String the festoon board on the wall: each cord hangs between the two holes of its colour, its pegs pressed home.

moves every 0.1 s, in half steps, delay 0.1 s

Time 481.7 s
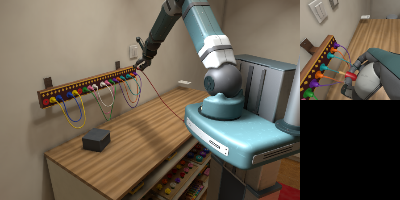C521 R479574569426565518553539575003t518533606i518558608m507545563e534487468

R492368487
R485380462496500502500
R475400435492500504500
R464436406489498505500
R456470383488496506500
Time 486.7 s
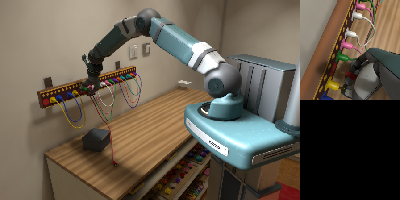C521 R410601527427567487551567555003t518534606i518558608m507545563e498511465

hold
hold
hold
hold
hold
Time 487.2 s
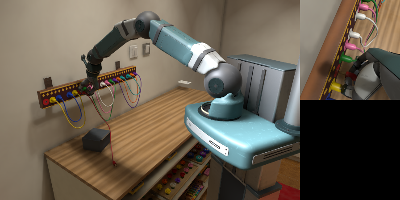C521 R409600527426566487550567555003t518534606i518558608m507545563e498511465

hold
hold
R499504502498500499500
R498506503497502498500
R496504502
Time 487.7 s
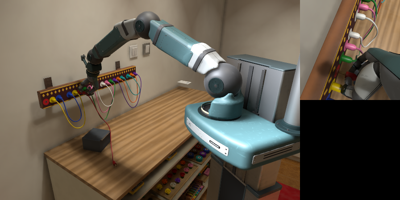C521 R409600527427567487551567555003t518534606i518558608m507545563e498512465

R495502504
R494504505
R494504508
hold
R499502502
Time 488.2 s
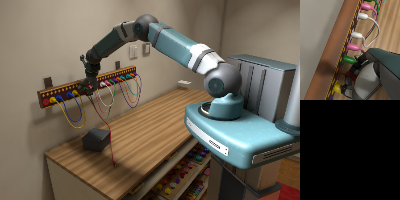C521 R407601528427567487552567554003t518534606i518558608m507545563e497514465

hold
hold
hold
hold
hold
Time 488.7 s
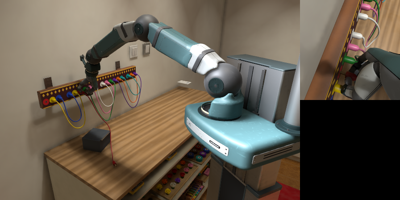C521 R407601528427567487551567554003t518534606i518558608m507545563e496514465

hold
Rt501513493i503486492
Rt503521488i505479486m500499501
R499500502t504525484i506476482
Ri506476482
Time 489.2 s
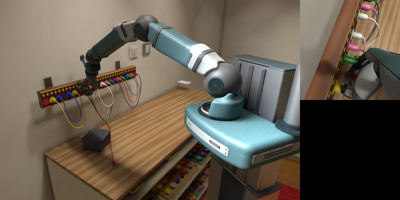C521 R407601528427567487551567554002t518534606i518558607m507545564e496514465

R497500505t503525483m500501499
R495498507
R493498510
R490500510
R490500510
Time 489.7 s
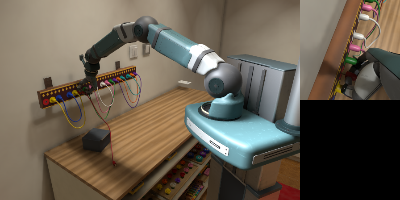C521 R407600529427567487552567554002t518534606i518558608m507545563e496515466

R490500510
R491500509
R490500510
hold
hold
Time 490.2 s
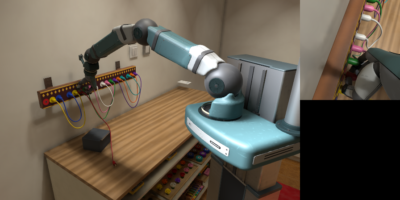C521 R406600530427567487552567553002t517535606i518558608m507545563e495518466

hold
hold
R497500505t504525483i506475482
R500500500t503520487i504480486m500499502
Rt501507496i501494495m500498506
